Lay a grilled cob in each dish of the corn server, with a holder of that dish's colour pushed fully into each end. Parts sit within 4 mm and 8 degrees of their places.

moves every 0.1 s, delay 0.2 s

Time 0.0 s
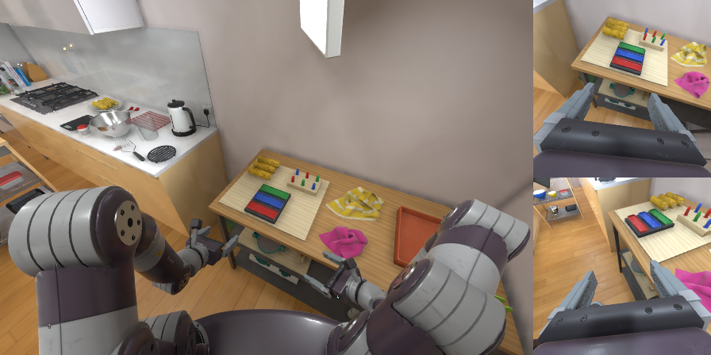C544 R540670321441550563569490572094e590575297 L462649340527557577595500467094e449549282

hold
R500499500 B502502498
B507506494
L499500500 B515512487
L497500502 B522519481
B529525475
B536529469
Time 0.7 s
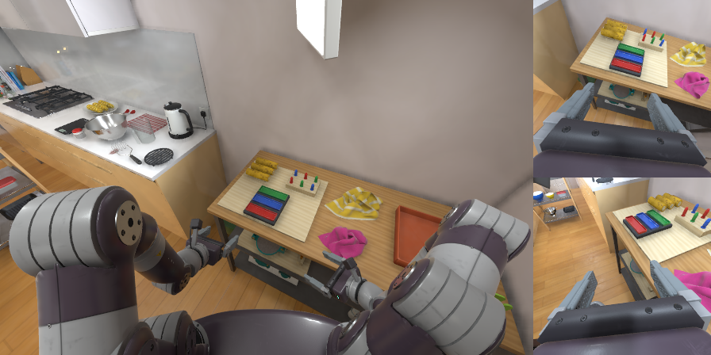C544 R540669322441550564569490572094e590575298 L462649340526557578595501467094e449549282

B542533464
B546537460
B550540458
B552542456
B554543454
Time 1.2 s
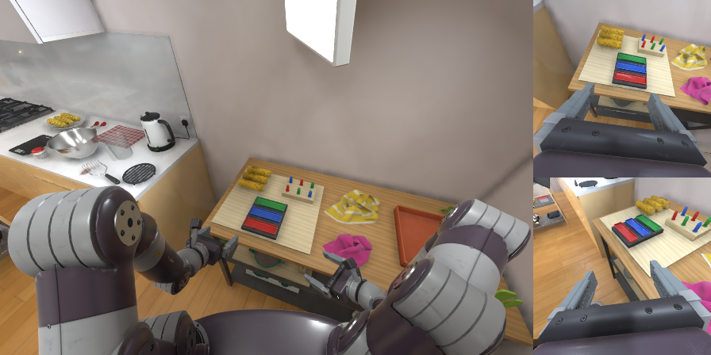C544 R540669321441550564569490572094e592575297 L462649340526557578595500467094e451549279

B554543453
R500500500 B554543454
B552542456
B549539458
B544536462
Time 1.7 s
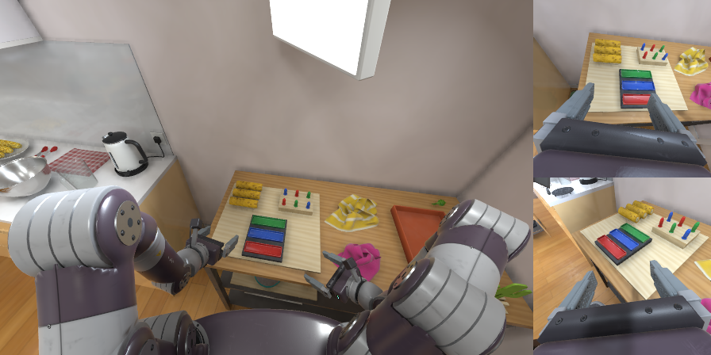C544 R540669321441550563569490572094e592575296 L463649340527557577595500467094e451549278

B539532466
B534527471
B527522476
B520517483
B512511489
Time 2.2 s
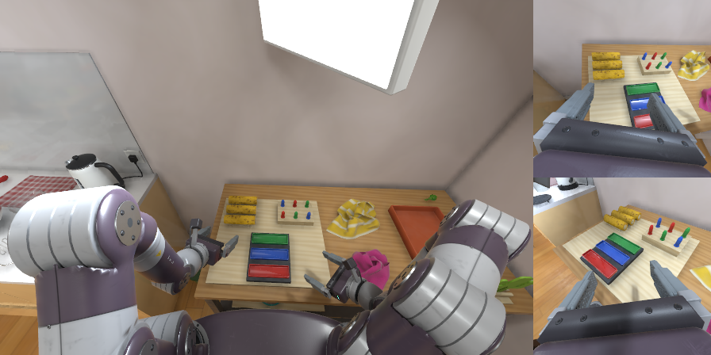C544 R541670321441551563569490572094e592575296 L463650339527558577595500467094e451548279

B505504495
hold
hold
hold
hold
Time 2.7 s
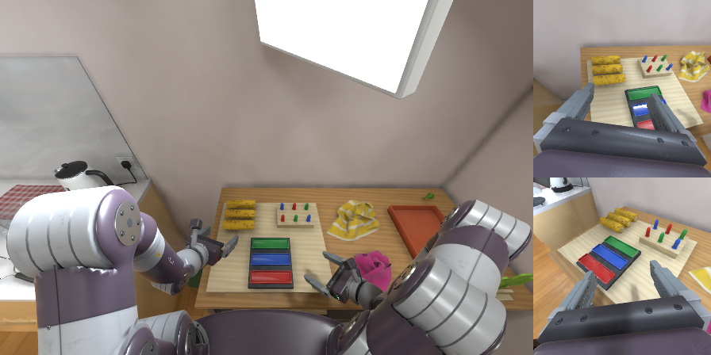C544 R540669321441550563569490572094e591575297 L462649339527557577595500467094e449548282

hold
hold
hold
hold
R499501506503496495497 L500506506499505503497
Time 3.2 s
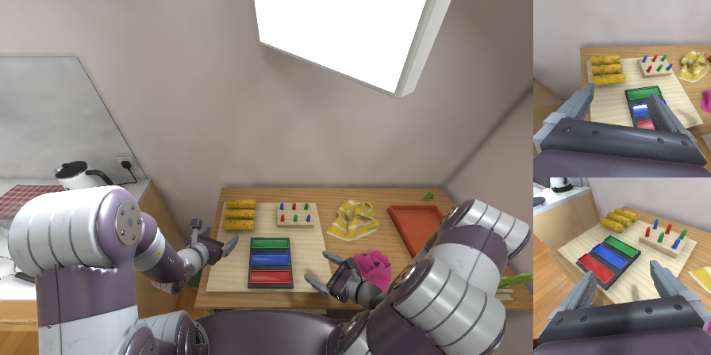C544 R540670321441550563569490572094e591575297 L463649340527557577595500467094e449549282

R498502514506491490493 L499512513498510505492
R496503522508488485500 L498517519498514507500
R496504526510486482495 L498520521498516508495
R496505527511484481500 L499522522497517509500
R497504528511483480496 L499522523497519510495
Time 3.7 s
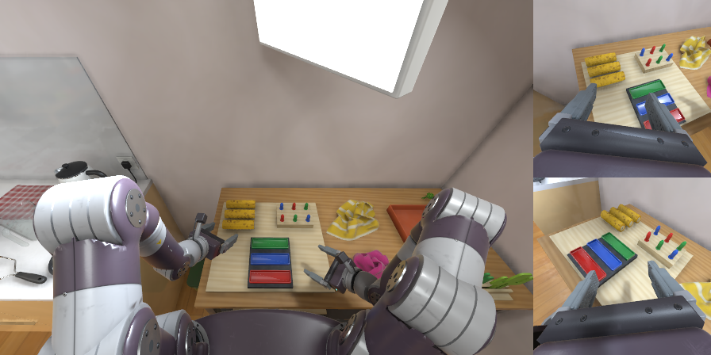C544 R539671328441554560555473579082e584572302 L462655346534562571588507453081e446551289

R498504527511484480500 L499522524497520511500
R498504527511484480495 L498523524497519511494
R497504528511483480500 L498523524497519511500
R497504528511483480495 L498523524496520510495
R498504527511484480500 L497523524496520511500
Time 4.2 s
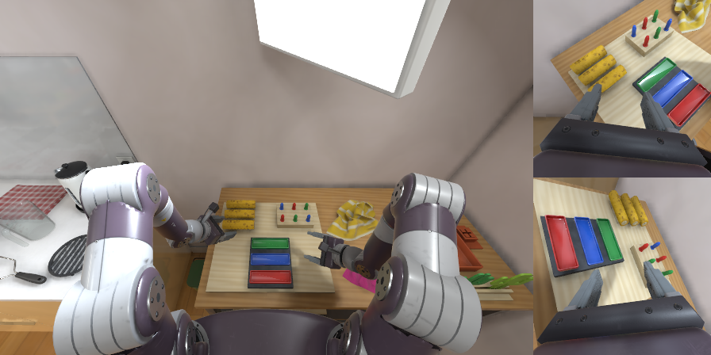C544 R538674343445563554514443581073e570569308 L462668359543573553563518425070e442559305

R498504527512484480496 L497523524497519511495
R498504528512484480500 L498522523498519510500
R499504528511484480495 L497522523498519510496
R499504528511484480500 L497520522498517510500
R498504528511484480495 L497519520498516509497
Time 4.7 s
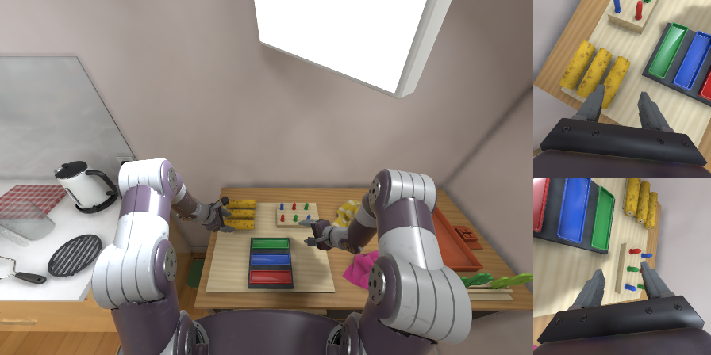C544 R537677359453571553466430563059e561569312 L461681372544584531527521406056e441570321

R498503528511484480500 L498516516498513507500
R499503527512484480496 L498512513498510506500
R499503527512484480500 L499505507500506504500
R499504527511484480495 L500501501
R499503528511484480500e490515503 Le500501501
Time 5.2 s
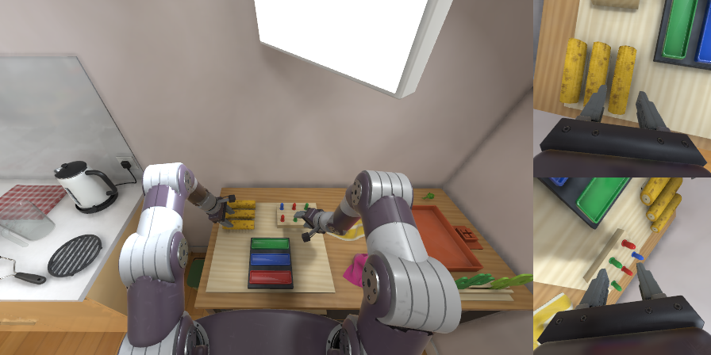C544 R536680374463575555426440532050e555572315 L460690381538591517500518402053e443581331

R499503528512484480496 L500499498500500500500
R498503529512484480500
R499503529511484480495
R499503528511484480500
R499503525511485481500
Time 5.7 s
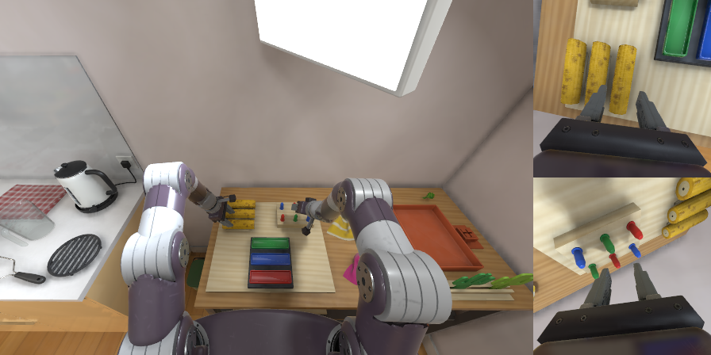C544 R534682391473574561405469495036e550579317 L459690382537591517499519402053e443581331

R499501521509488485500
R500500516507491489500
R501501507504495494500
R501500501502499498497
R501499499501501500497
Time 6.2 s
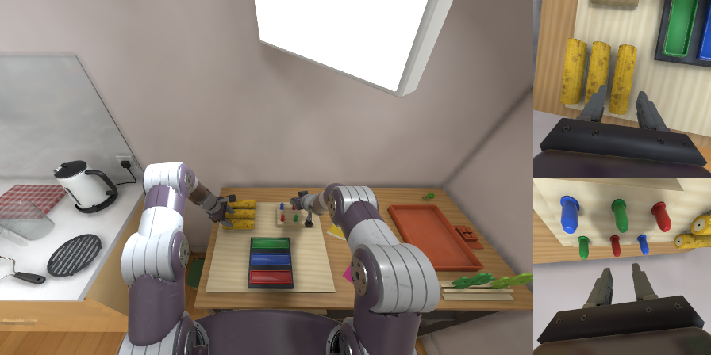C544 R534683403478571567405499469036e547588320 L460690381537591517499519402053e443581331

R500499499500501500500
hold
hold
hold
hold
hold
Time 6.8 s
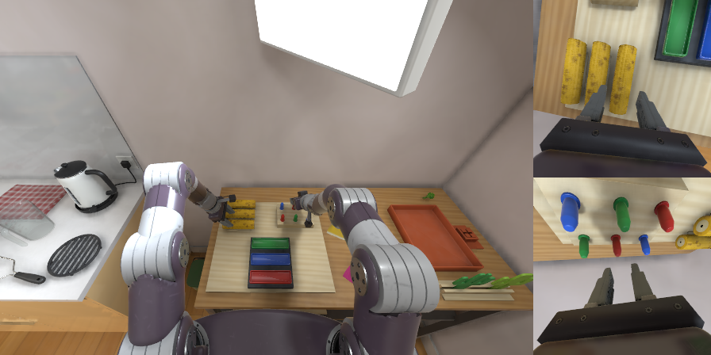C544 R534683403479571567405500470033e547589319 L459690381538591517499519402053e443581331

R501498498 L501498498
hold
hold
R500499498
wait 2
R501508500 L504507500
R501518502 L508517502500499500500
R501525504 L511523503
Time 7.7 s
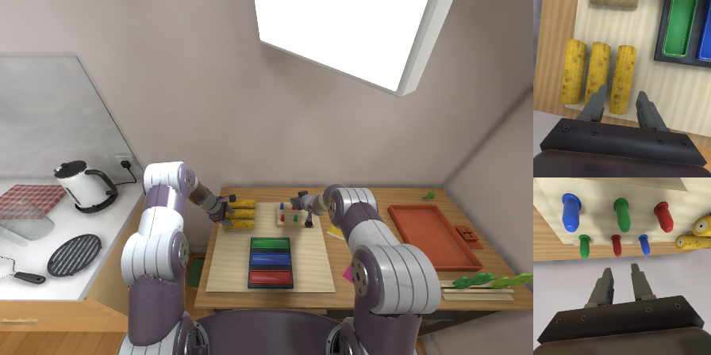C544 R534683403479571567405500470033e547588319 L460690381538591517499519402053e443580331

R500526505 L512524504
R499521505 L510521503
R499514505 L507516501
R499509504 L505511500
R498506503 L504507500
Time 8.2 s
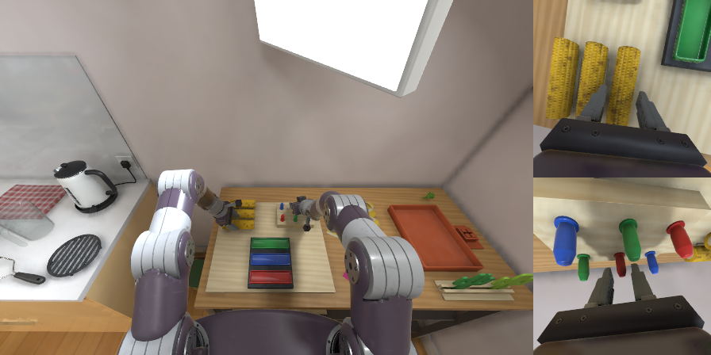C544 R534695405478571567405500470033e547599323 L465701383537591517500518402053e446590335

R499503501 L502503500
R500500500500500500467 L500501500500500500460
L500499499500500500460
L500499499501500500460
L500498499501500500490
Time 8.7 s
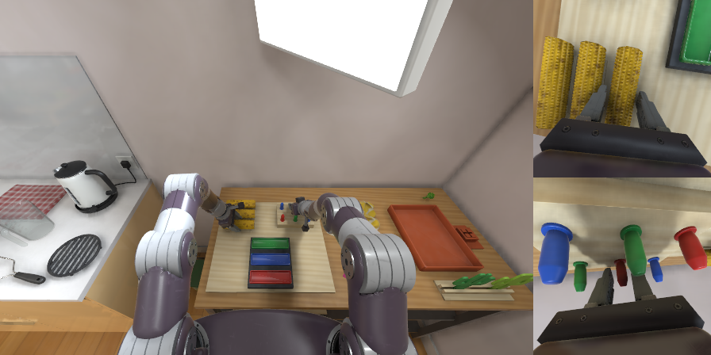C544 R533699407478571567405500470031e547603325 L466705384537591517500518402053e447594336

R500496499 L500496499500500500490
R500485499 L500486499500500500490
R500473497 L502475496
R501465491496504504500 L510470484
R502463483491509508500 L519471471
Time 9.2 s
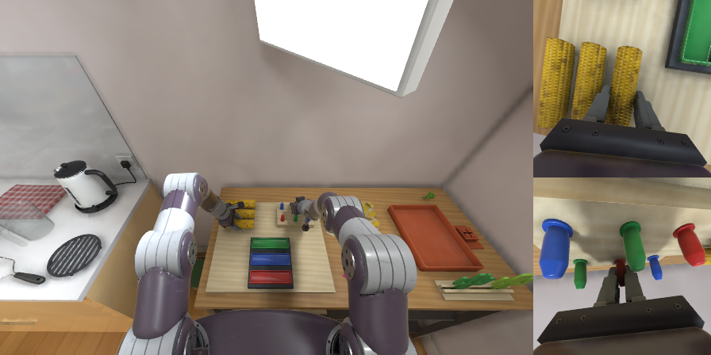C544 R533696407479571567405500470015e547601324 L466703384537591517500519402043e448592335

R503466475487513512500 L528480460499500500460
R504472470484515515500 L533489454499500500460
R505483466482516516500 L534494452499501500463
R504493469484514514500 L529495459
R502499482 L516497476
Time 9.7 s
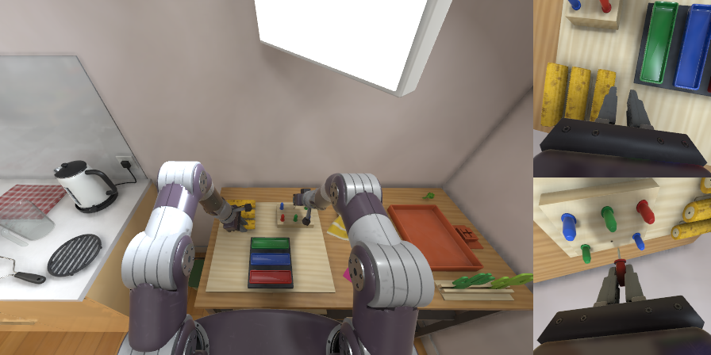C544 R535679399478578559403481488015e548578323 L477691369537591518501519402006e455576328

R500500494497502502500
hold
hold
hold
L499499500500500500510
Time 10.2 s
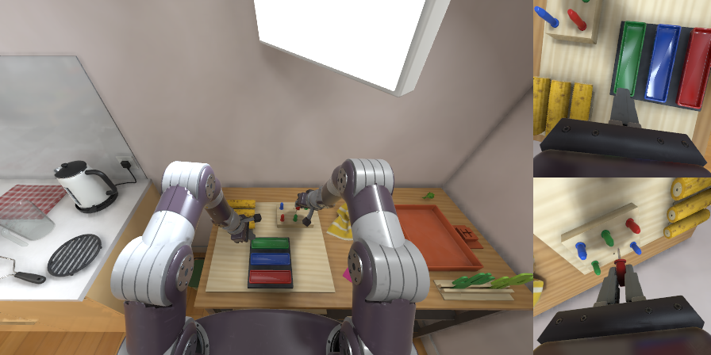C544 R536677391475583550405468505015e549571323 L485690359537591517500519402000e460573323

R500499498 L492500507
L483501516500500500527
L474501526
L468501532500499500540
L467502532501499500540
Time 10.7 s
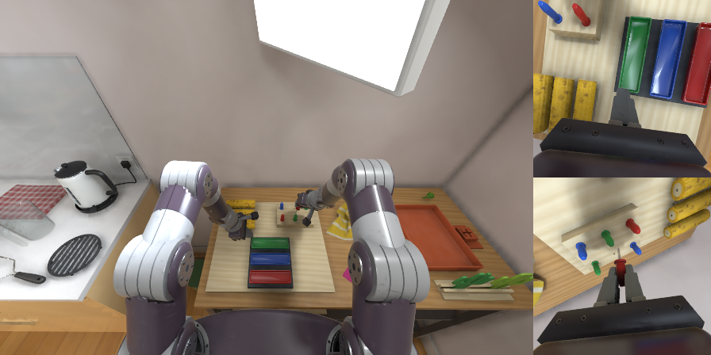C544 R535677391475583550405468505015e549571323 L481690363537591517500518402000e457574325

L469501531501500500540
L474501526500500500514
L480500519
L489500510
hold
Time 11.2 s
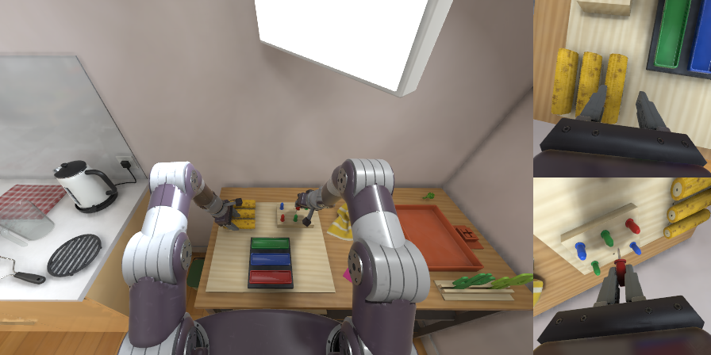C544 R536677391475583550405469505015e550571323 L465691379538591516500518402053e447580331

hold
hold
hold
hold
hold
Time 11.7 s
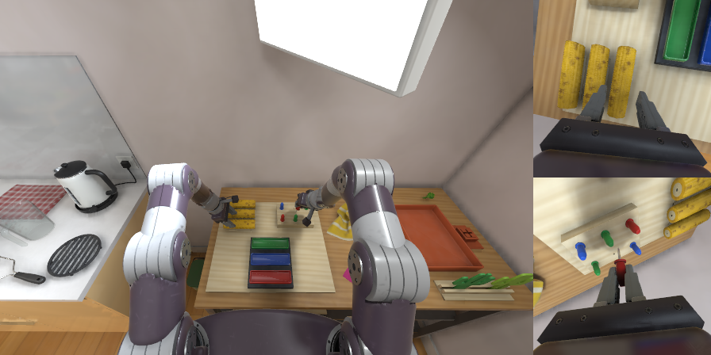C544 R536677391475583550405468505015e549571323 L462691382538591517500518402053e445582332

R501503489496504504500 L505511502
R503506478492508508500 L510523505
R504509470488512511500 L512527506
R504512464486514513500 L511524505
R505513460484515514500 L507517502501499500500
R504513457483516515500 L504510500
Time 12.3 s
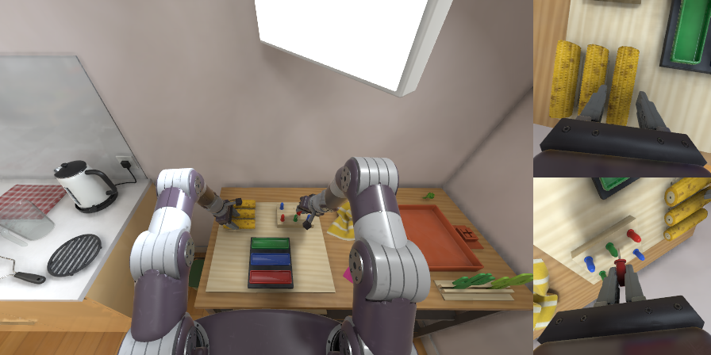C544 R537679383472585544410461519015e551569323 L465699384538591516500518402053e447589335

R504513457483516515500 L502504499
R504513458484516515500 L501500500501500500460
R504513459484516516500 L500499500501500500460
R504513459483516516500 L500497499500500500460
R504513459483516515500 L500487499500500500490
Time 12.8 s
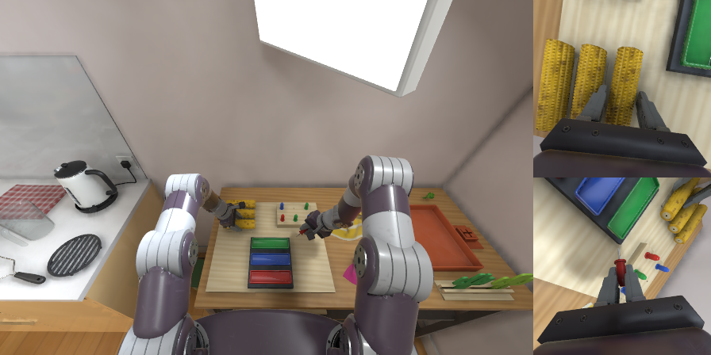C544 R539686362460587529433451556015e559570323 L468705385538591517501518402051e448594336

R504512459484516515500 L502475497500500500490
R504511459484516515500 L509470485500500500490
R504511459484516515500 L518471472
R504510462484515514500 L527479460500501500500
R504509464485514513500 L532488453
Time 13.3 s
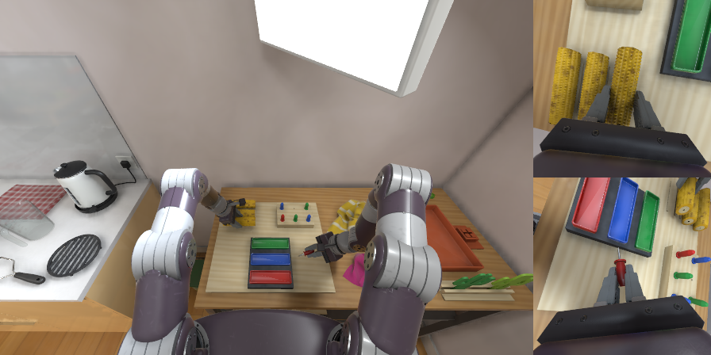C544 R541693340443580518469459585015e573577323 L469697382537591518501519402042e450586333

R503508471488512511500 L532493451
R502506478491509508500 L532493450
R500503488495505504500 L532493450
R499500495 L531493450
L530493452
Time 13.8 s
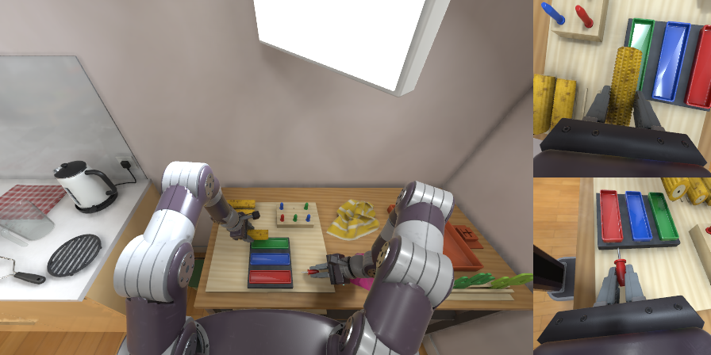C544 R543697324430570515498478597015e588588321 L485690360537591518501519402042e460573322

L527494456
L523495463
L518496472
L510497484
hold
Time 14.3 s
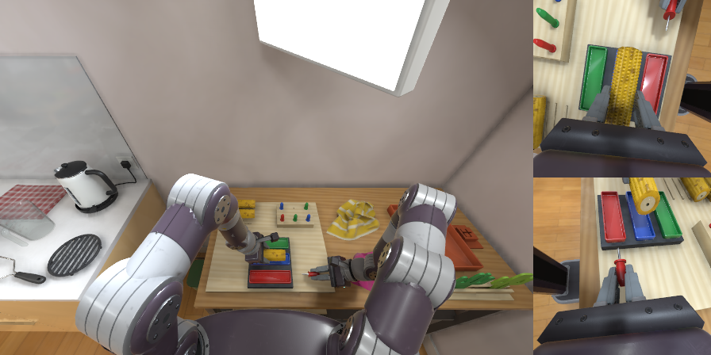C544 R543698323429569515500479598015e589589321 L500687337537591518501519402042e471568306

L499499499
L499499499500501500500
hold
hold
hold
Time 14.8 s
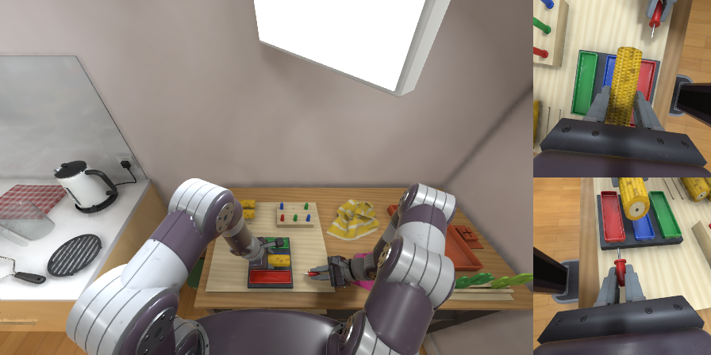C544 R543698323429569515500479598015e589589321 L503687333537591517500518402042e472568303

hold
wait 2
R499500499 L498499499
R498500500 L497499499
hold
R499499499
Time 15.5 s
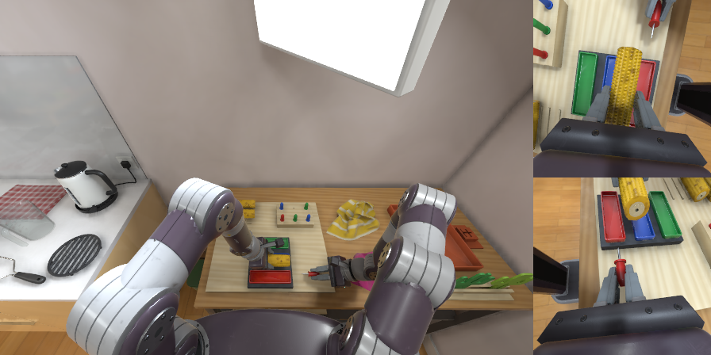C544 R543698323429569515500479598015e589589321 L503687333537591517499518402042e472568303

hold
hold
L500506487
L502514477e505512492
L502519477
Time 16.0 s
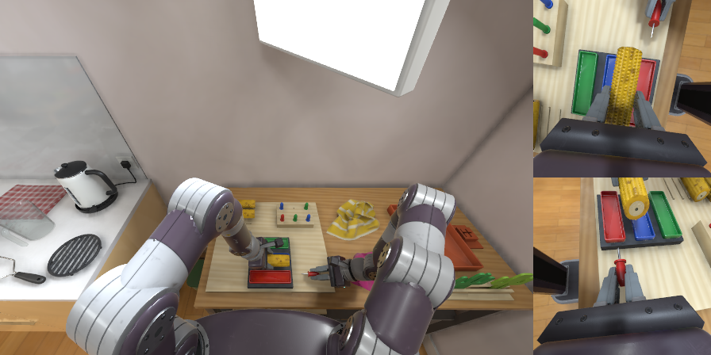C544 R543698323429569515500479598015e589589321 L503687333537591517499518402042e472568304

L500522483
L499519491
L499513497
L499505499
L499501499500499500511
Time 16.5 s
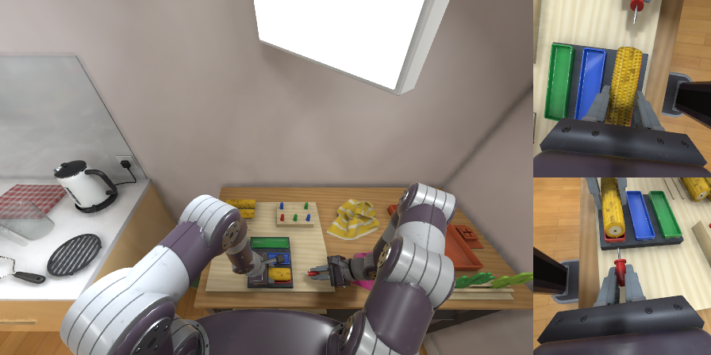C544 R543697324429569515500479598015e588588321 L504697325537591517499518402042e474576301

hold
hold
hold
hold
hold
hold
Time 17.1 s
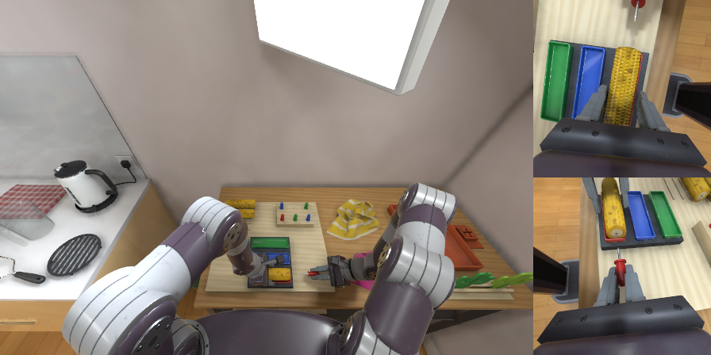C544 R543697324429569515500479598015e589588321 L504698325537591517500518402053e475578301

L497492498504506502500
L494484497507512504500
L492478498510516506500
L492476502513519508500
L496477509514521509500
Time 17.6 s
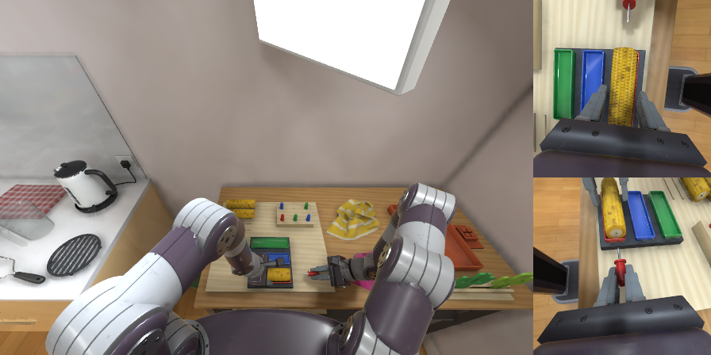C544 R543697324429569515500479598015e588588321 L502694324535592519488525404053e473575298

L499480516514522510500
L503485524514523510500
L506489528514523509500
L507493531514522509500
L507496532515522509500
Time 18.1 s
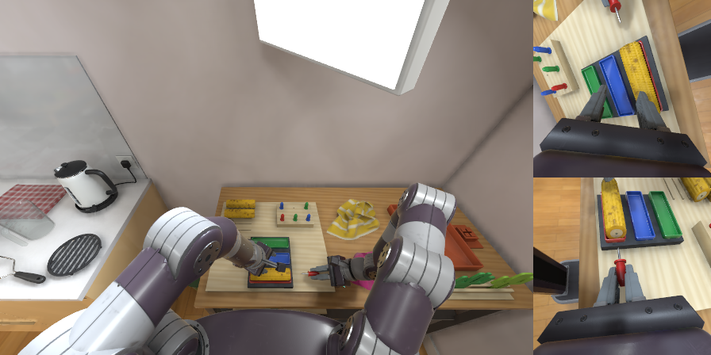C544 R543697324429569515500479598015e589588321 L502684333530591530447542426053e469569288

L506497532515522510500
L507498531515522509500
L507500531515522509500
L507500532515522509497
L507500532515522509500
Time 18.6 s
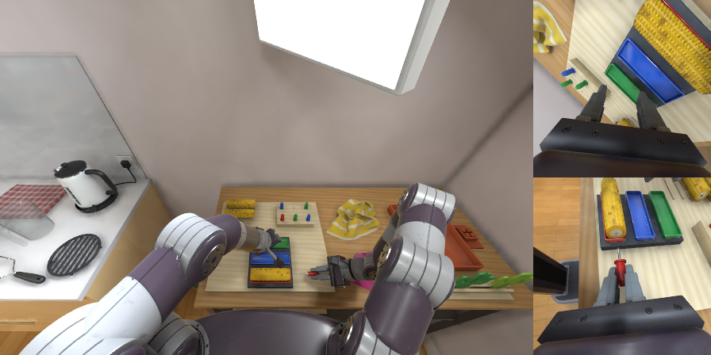C544 R543697324429569515500479598015e589588321 L506683350529586541416544467053e469576290

L508500532515522509500
L508500531515522509500e503515514
L508499531515522508494
L508499532515522509500
L508498531515522509494e502512519
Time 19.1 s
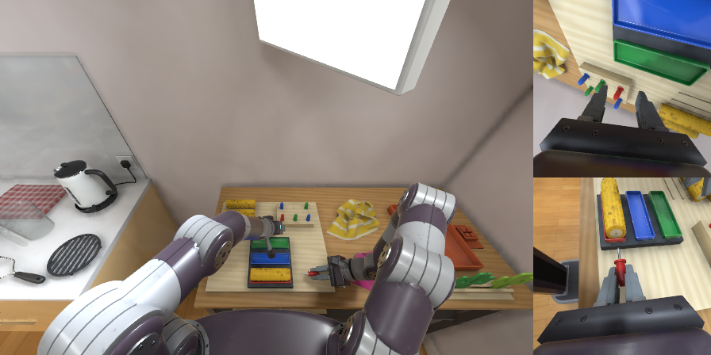C544 R543697324429569515500479598015e589588321 L511683368533580550406530515044e471585296

Re500500502 L508497529514522508500e502512519
L507497528514520508496e501512518
Re500501501 L505498523511516506500e500512514
L504497516508512504500e500508511
L501497508505506502500
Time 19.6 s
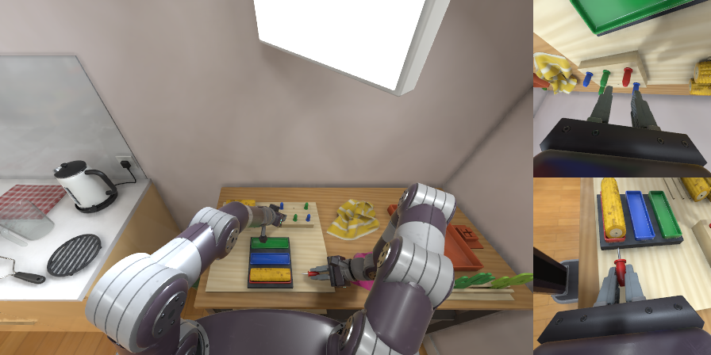C544 R543698323429569515500479598015e589589321 L515683384542573555417505556034e472592306

hold
hold
hold
hold
L501508500
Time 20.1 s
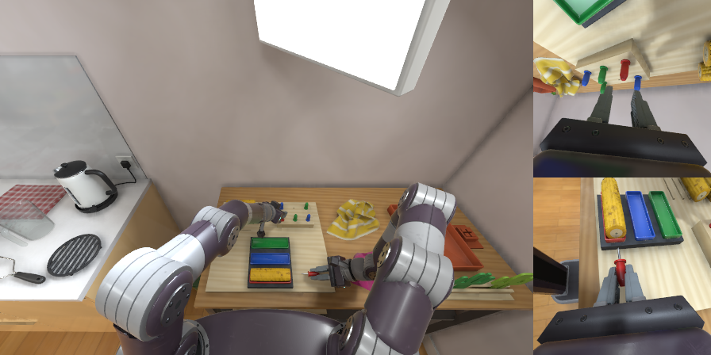C544 R543698323429569515500479598015e589589321 L516683387544571555422500563034e472594308

L502517502
L503522503
L504523504
L504520504
L504514505
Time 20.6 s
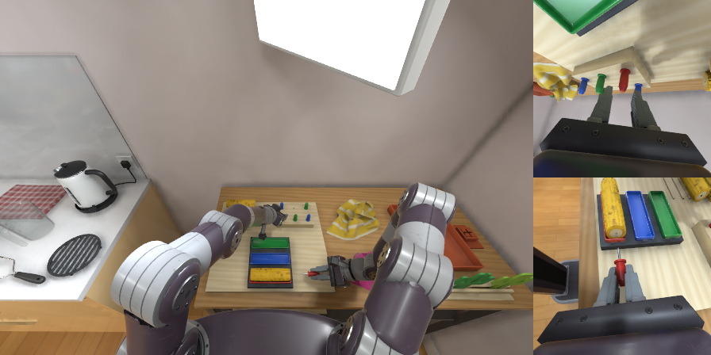C544 R543698323429569515500479598015e589589321 L518690388544571555422500563034e473600310

L503508504
L502506503
hold
L499500500500500500466
hold
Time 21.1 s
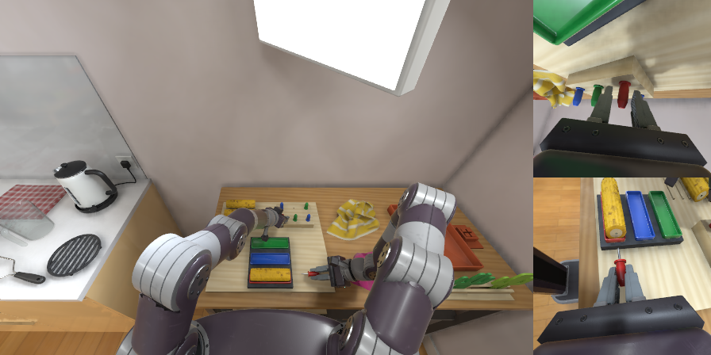C544 R543698323429569515500479598015e589589321 L520697391544571555422500563034e475608312

hold
hold
L499497499
L499485499
L498474497
L491473489495495497500
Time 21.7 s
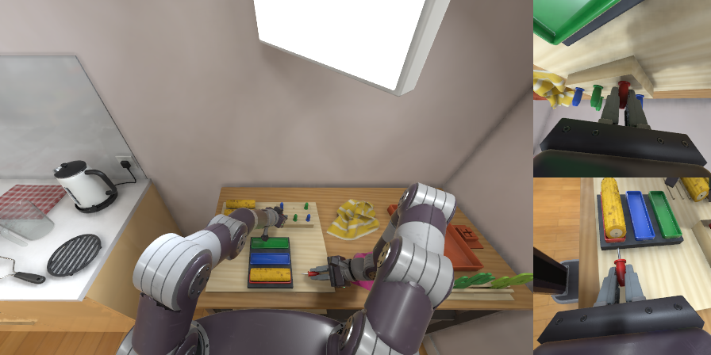C544 R543698323429569515500479598015e589589321 L520697391544571555422500563015e475608313

L483479481489490493500
L476487474485485491500
L472494470482483490500
L470498468480482489500
L471498467480481488500
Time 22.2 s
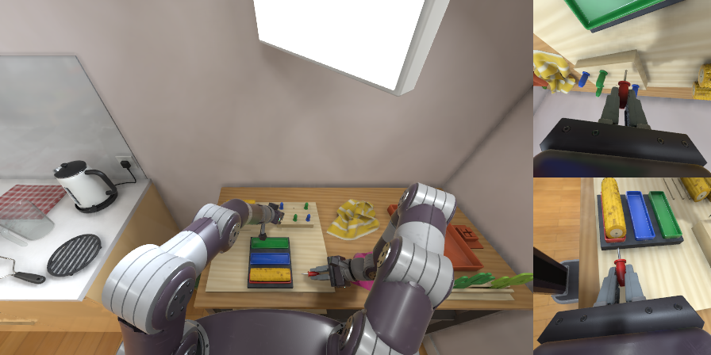C544 R543698323429569515500479598015e589589321 L514686384543574552415514551015e471593310

L471499467480481488500
Re500500499 L471499466480481489500e486478505
L471500466480481489500
L471501467481481489500
L471502467481481488500
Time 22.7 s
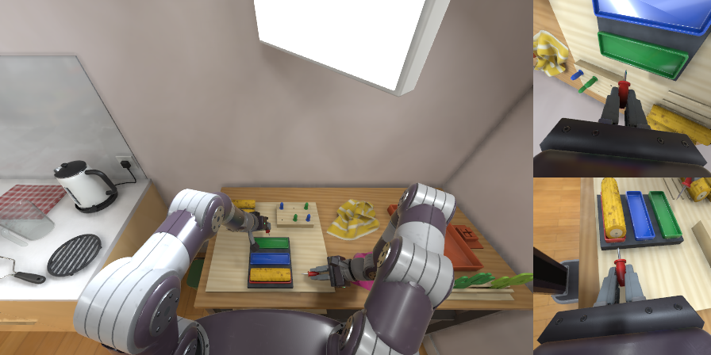C544 R543698323429569515500479598015e589589321 L499686368544581539411544509015e464580309

L471502467480482488500
L472503467480482488500
L472504467480481489500
L472504468481481489500
L473505468481481489500
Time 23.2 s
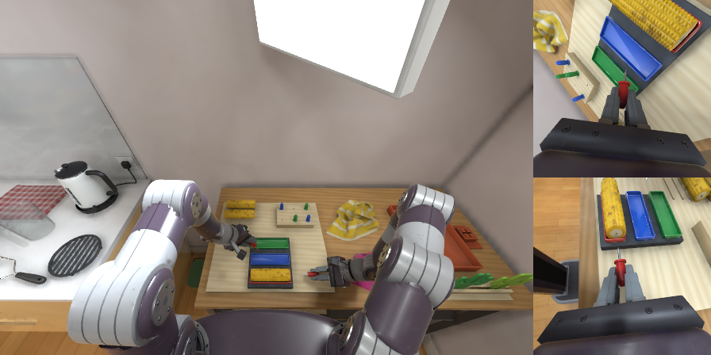C544 R543699324429569515500479598015e589590321 L484687351551582527427557462015e454574312

L473506467480481488500
L473506468480481488500
L476507470481481489500
R498500499 L481509472481482489500
R492502499 L492514479481483489500
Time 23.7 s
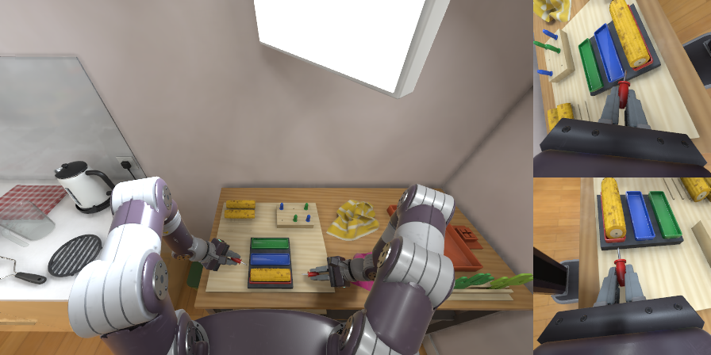C544 R543698324429569515500479598015e589590321 L469690334560578518460549423015e437576314

R485504500 L502518486482484490500
R482505500 L508518493486486492500
R484505500500501500500 L509515498490489494500
R491502499 L506508499
R497500498
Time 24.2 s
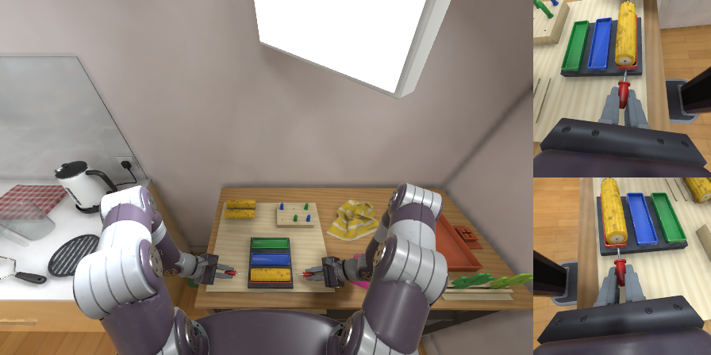C544 R538700324430569515500479598015e585592324 L466698325570570514494525403015e425588317

L501499498
R500499499
hold
hold
hold
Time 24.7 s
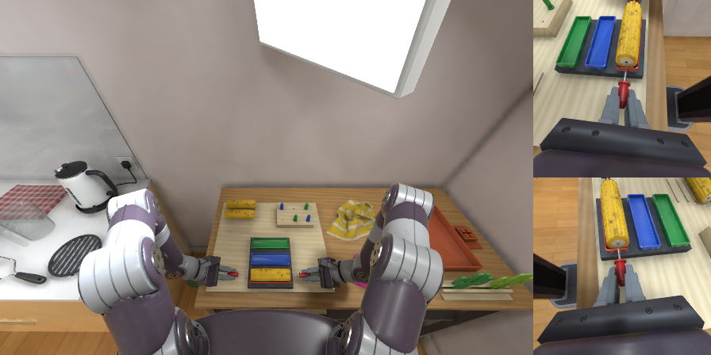C544 R535701324430569515501479598015e583593325 L468700325571569515499521402015e426591318

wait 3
L500499499
hold
hold
R499500500500499500500 L507502500500499500500
R497500500 L512504500
R495500500500499500500 L512503500500499500500
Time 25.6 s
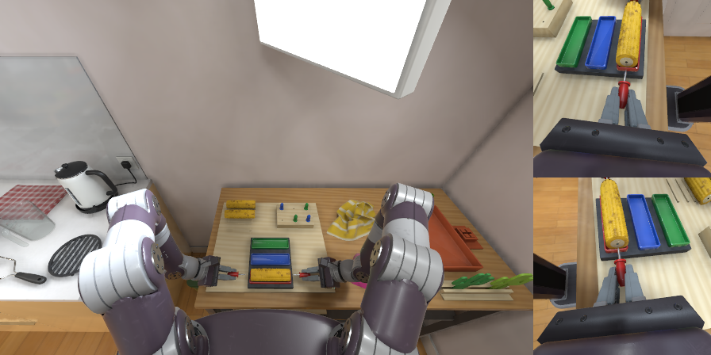C544 R535701324430569515501479598015e583593325 L468700325571569515500521402015e426591318

R494499499e496500501 L509500500e507502506
R493499499 L508499499
R491499499 L508499498
R490499499 L509499498
R490499499 L510499499
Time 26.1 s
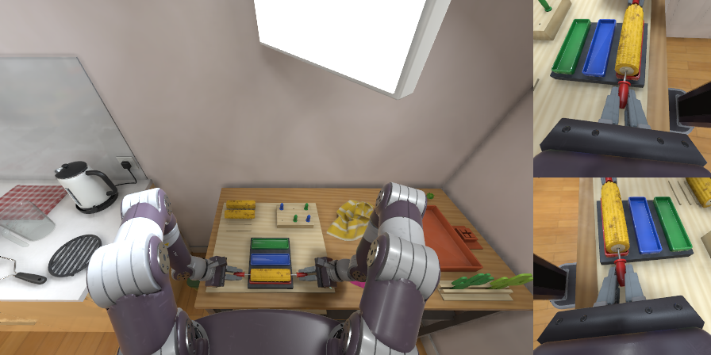C544 R532702324429569514499479598015e580593327 L474702325570569515501521402015e431593321

R490499499 L510499499
R490499498 L510499499
R490499498 L509499499
R489500498 L510499498
R491500498 L508499498
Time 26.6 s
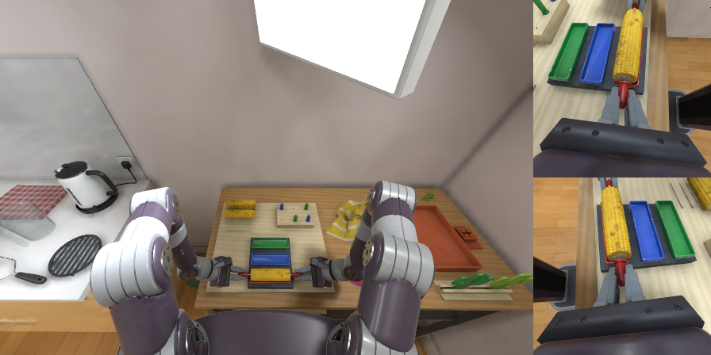C544 R528701324430570515500479598015e575593328 L478701325570570516501521402015e435592322

R494499498 L506499498
R495499498
hold
R496500498 L503500498
R498500498 L501500498
R500499498 L500500499
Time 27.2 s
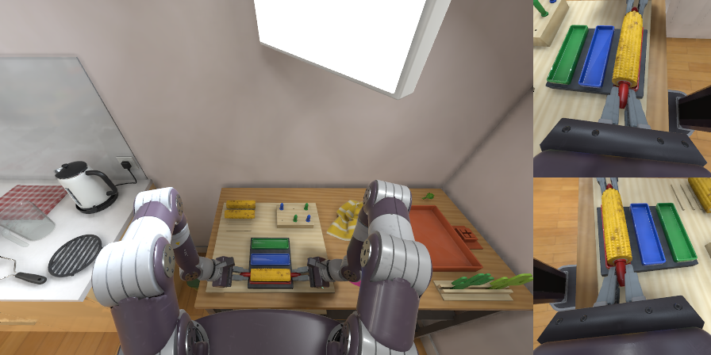C544 R526701324430570514500479598015e572593329 L480701325570570516501521402015e437592322

L499499499
R501499499
hold
hold
R501499499500500500519 L499499500500500500519
